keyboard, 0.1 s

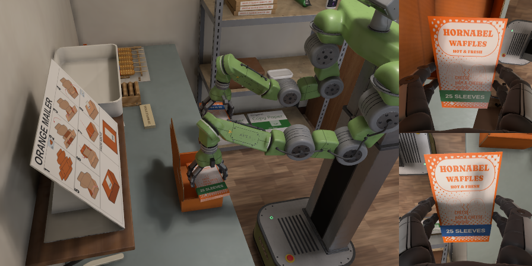R 103 957 1231, -11 99 -2, -97 -11 -23, 108, tips 19 -63 147, 18 61 147, -18 61 147, -18 -63 147. L 58 984 878, 0 100 0, 95 0 31, 108, tips 18 63 147, 18 -61 147, -18 -62 147, -18 63 147. Base. Camera 1889, 2 66 75, 100 -3 0

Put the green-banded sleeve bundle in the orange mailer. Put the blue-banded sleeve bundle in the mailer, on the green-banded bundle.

R> w1 x15 L> a9 f5 w17 e2 x15
